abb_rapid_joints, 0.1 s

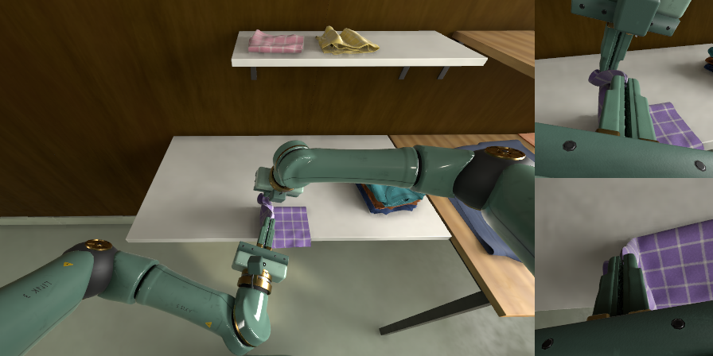R joints 84 21 -96 97 75 -74 -72, 524 -2 874, 37 25 -90, 1 -96 -27, 2. L joints 54 17 -113 109 -12 -118 -52, 421 -3 885, 98 -21 0, -20 -95 -25, 3. Torso joints 312. Base. Head 0 48. Camera 155 1 1346, 67 0 -74, 0 -100 0
T_ROB_R: MoveAbsJ [83.8,20.9,-96.0,97.4,75.3,-74.1,-71.8], vmax, fine, tool0;
T_ROB_R: g_MoveTo 2.1;
T_ROB_L: MoveAbsJ [54.2,17.0,-112.6,109.1,-12.4,-117.6,-52.3], vmax, fine, tool0;
T_ROB_L: g_MoveTo 2.5;
Set_torso [312.3];
Set_base [0.0,0.0,0.0];
Set_head [0.1,47.9];

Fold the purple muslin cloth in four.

T_ROB_R: MoveAbsJ [82.5,23.5,-95.5,98.5,73.7,-71.2,-73.5], vmax, fine, tool0;
T_ROB_R: g_MoveTo 0.4;
T_ROB_L: MoveAbsJ [54.9,14.7,-113.9,107.1,-10.2,-119.2,-54.9], vmax, fine, tool0;
T_ROB_L: g_MoveTo 0.0;
Set_base [-0.1,0.1,0.0];
